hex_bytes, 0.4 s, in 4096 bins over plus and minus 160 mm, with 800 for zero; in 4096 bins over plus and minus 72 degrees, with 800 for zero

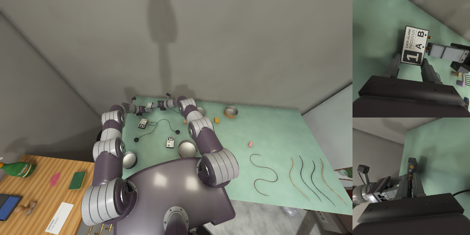R -188 780 639, -85 47 22, 52 78 35, 14. L -240 804 609, 52 73 44, 85 -47 -22, 54. Base. Camera 844, 0 83 56, 100 0 0

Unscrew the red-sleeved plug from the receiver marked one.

8007FD8048077FAC93DB2800800800800800800871800800800
